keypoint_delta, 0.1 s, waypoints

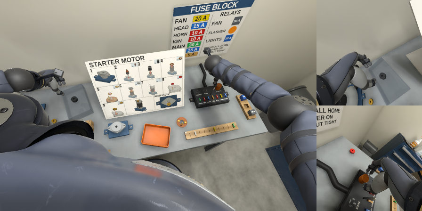R 332 632 453, 5 100 1, 97 -5 23, 37, tips 15 21 124, 23 73 125, 6 72 126, -10 40 64, -21 39 58. L -439 548 369, 0 100 0, 32 0 -95, 44, tips 15 -17 124, 23 -77 125, 6 -76 125, -10 -40 66, -21 -39 60. Base. Head 23 63. Camera 708, 0 89 45, 100 0 0

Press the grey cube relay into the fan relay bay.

R529481479516499476505498503t500500500i500500500m499500500r500500502l500500501 L500499500502500495499500504t500500500m500501500r500500500l501500500 B500500500 E495497
